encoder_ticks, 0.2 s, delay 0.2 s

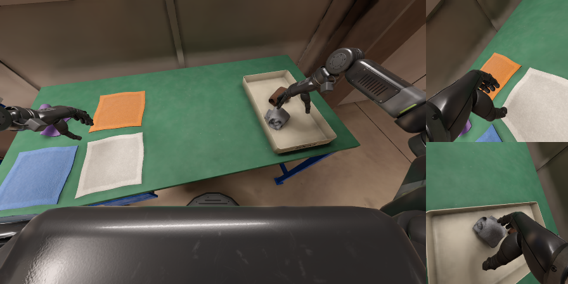R joints 72 58 -73 82 92 -73 -37, 492 -348 935, -16 -24 -96, 51 81 -29, 96, tips 15 -11 123, 21 105 124, 4 106 126, -13 103 122, -28 104 102. L joints 12 111 -42 111 109 -20 -10, 362 487 962, 0 0 -100, -98 19 0, 50, tips 15 -14 124, 21 -79 125, 4 -79 125, -13 -80 122, -28 -82 109. Torso joints 334. Base. Head 0 60. Camera 64 1 1407, 48 0 -88, 0 -100 0
2863,2711,1222,2984,3098,1216,1625,96,15,-11,123,21,105,124,4,106,126,-13,103,122,-28,104,102,2187,3315,1576,3307,3288,1824,1939,50,15,-14,124,21,-79,125,4,-79,125,-13,-80,122,-28,-82,109,334,0,0,2048,2048,2733

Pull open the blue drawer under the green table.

2863,2689,1231,2963,3105,1224,1622,96,15,-12,124,21,105,125,4,107,125,-13,107,122,-28,105,102,2187,3315,1576,3307,3288,1824,1939,50,15,-14,124,21,-80,125,4,-79,125,-13,-80,122,-27,-82,109,334,0,0,2048,2048,2733
